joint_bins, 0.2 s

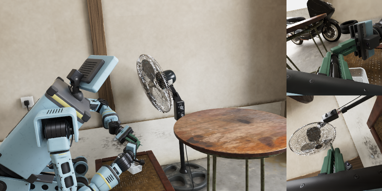R joints 46 15 -24 117 -101 28 -138, 552 -19 543, 57 82 9, -11 18 -98, 6. L joints 114 47 -101 126 -31 -25 -114, 538 13 551, 52 -83 -20, -79 -38 -49, 17. Torso joints 54. Camera 333 -1392 1176, 19 95 -24, 97 -21 -8

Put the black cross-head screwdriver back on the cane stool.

129 127 128 128 127 128 129 1 128 128 128 128 128 128 128 1 128
